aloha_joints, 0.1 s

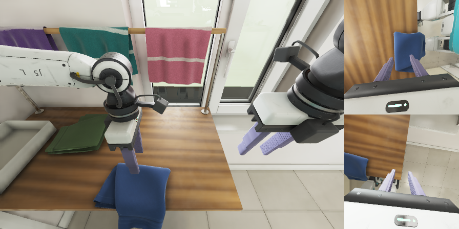R joints 121 57 -93 134 -71 93 -102, 333 -201 192, 17 0 -98, 0 -100 0, 46. L joints 111 33 -104 115 -69 82 -10, 353 105 109, -11 0 -99, -99 -3 11, 59. Torso joints 272. Base. Head 0 42. Camera 154 0 467, 74 0 -67, 0 -100 0
[1.935, 0.575, -1.810, 2.011, -1.201, 1.434, -0.180, 0.46, 2.114, 0.987, -1.615, 2.339, -1.242, 1.621, -1.785, 0.36, 0.272, 0.000, 0.000, 0.000, 0.000, 0.734]

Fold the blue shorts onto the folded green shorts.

[1.920, 0.568, -1.820, 1.972, -1.247, 1.424, -0.208, 0.46, 2.114, 0.987, -1.615, 2.339, -1.242, 1.621, -1.785, 0.36, 0.272, 0.000, 0.000, 0.000, -0.002, 0.733]
